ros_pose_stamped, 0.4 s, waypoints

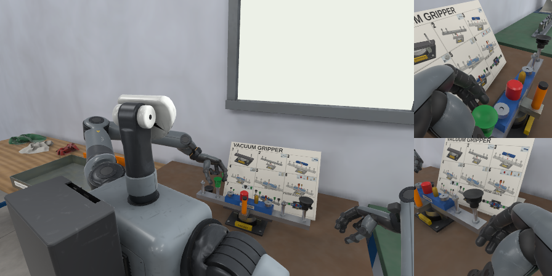R 474 -376 163, -30 53 -79, 87 50 1, 33, tips 16 22 123, 26 71 125, 6 71 124, -13 40 66. L 514 113 169, -28 -51 -81, -87 50 -2, 48, tips 17 -15 123, 26 -79 125, 6 -79 124, -13 -41 64. Base. Camera -212 -370 648, 76 56 -31, 59 -81 -1
right_pose: {position: {x: 0.4737, y: -0.3757, z: 0.1627}, orientation: {x: -0.473, y: -0.819, z: -0.165, w: 0.279}}
right_gripper: {position: 0.0326}
right_thumb: {thumb_x: 0.0164, thumb_y: 0.0219, thumb_z: 0.1233}
right_index: {index_x: 0.0257, index_y: 0.0710, index_z: 0.1246}
right_middle: {middle_x: 0.0056, middle_y: 0.0711, middle_z: 0.1244}
right_ring: {ring_x: -0.0131, ring_y: 0.0404, ring_z: 0.0664}
left_pose: {position: {x: 0.5142, y: 0.1127, z: 0.1691}, orientation: {x: 0.474, y: -0.825, z: 0.160, w: 0.261}}
left_gripper: {position: 0.0480}
left_thumb: {thumb_x: 0.0168, thumb_y: -0.0146, thumb_z: 0.1233}
left_index: {index_x: 0.0265, index_y: -0.0792, index_z: 0.1250}
left_middle: {middle_x: 0.0056, middle_y: -0.0790, middle_z: 0.1242}
left_ring: {ring_x: -0.0132, ring_y: -0.0410, ring_z: 0.0642}
base: {forward: 0.0000, left: 0.0000, turn_left: 0.000}

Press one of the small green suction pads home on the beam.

right_pose: {position: {x: 0.4737, y: -0.3755, z: 0.1626}, orientation: {x: -0.473, y: -0.819, z: -0.165, w: 0.279}}
right_gripper: {position: 0.0325}
right_thumb: {thumb_x: 0.0165, thumb_y: 0.0220, thumb_z: 0.1233}
right_index: {index_x: 0.0255, index_y: 0.0710, index_z: 0.1247}
right_ring: {ring_x: -0.0134, ring_y: 0.0407, ring_z: 0.0662}
left_pose: {position: {x: 0.5168, y: 0.1118, z: 0.1914}, orientation: {x: 0.474, y: -0.825, z: 0.160, w: 0.261}}
left_gripper: {position: 0.0483}
left_thumb: {thumb_x: 0.0169, thumb_y: -0.0139, thumb_z: 0.1234}
left_index: {index_x: 0.0267, index_y: -0.0797, index_z: 0.1249}
left_middle: {middle_x: 0.0056, middle_y: -0.0791, middle_z: 0.1242}
left_ring: {ring_x: -0.0134, ring_y: -0.0408, ring_z: 0.0657}
base: {forward: -0.0001, left: 0.0000, turn_left: 0.000}
